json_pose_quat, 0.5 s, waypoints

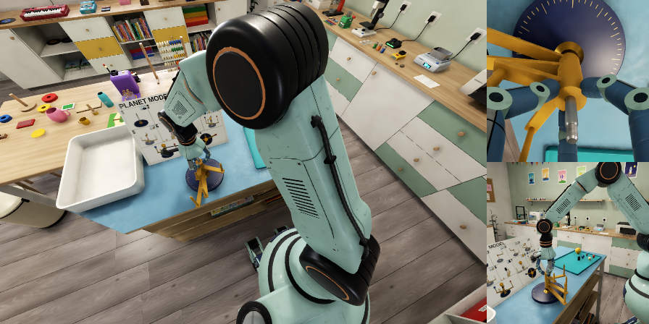R 427 232 129, 1 -1 -100, 85 -52 1, 22, tips 0 -17 146, 17 11 146, -17 10 146. Base. Camera 36 185 705, 48 -19 -86, -36 -93 0
{"arm": {"position": [0.427, 0.232, 0.129], "rotation": [0.007, 0.872, 0.489, 0.001], "gripper": 0.022, "thumb": [0.000, -0.017, 0.146], "index": [0.017, 0.011, 0.146], "middle": [-0.017, 0.010, 0.146]}, "base": [0.000, 0.000, 0.000]}

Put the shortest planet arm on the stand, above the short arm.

{"arm": {"gripper": 0.040, "thumb": [0.000, -0.028, 0.146], "index": [0.026, 0.015, 0.146], "middle": [-0.025, 0.014, 0.146]}}
